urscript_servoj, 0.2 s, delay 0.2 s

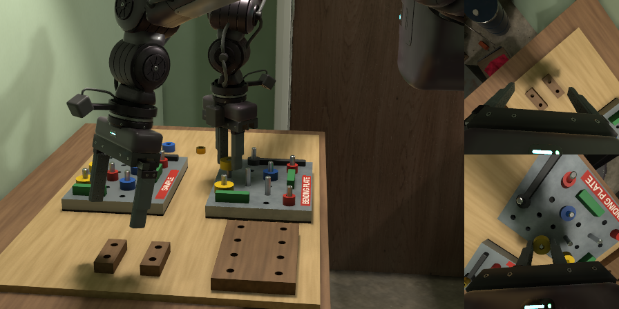R joints 99 13 -115 96 -67 6 127, 444 -22 70, 0 -1 -100, -71 71 0, 33. L joints 110 45 -126 88 -68 1 -3, 567 331 120, 16 17 -97, 70 -71 0, 110. Torso joints 779. Base. Camera 297 1242 523, 11 -94 -33, -99 -11 0
servoj([1.7219, 0.2288, -2.0015, 1.6743, -1.1663, 0.1050, 2.2194]) # right
rq_move(180) # right
servoj([1.9112, 0.7790, -2.1968, 1.5349, -1.1834, 0.0131, -0.0605]) # left
rq_move(0) # left
set_torso([0.779])
set_base([0.000, 0.000, 0.0000])

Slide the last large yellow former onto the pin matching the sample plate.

servoj([1.6825, 0.2189, -2.0214, 1.6473, -1.1400, 0.0736, 2.2047]) # right
rq_move(203) # right
servoj([1.9115, 0.7797, -2.1968, 1.5358, -1.1834, 0.0127, -0.0604]) # left
set_base([0.000, 0.000, 0.0002])
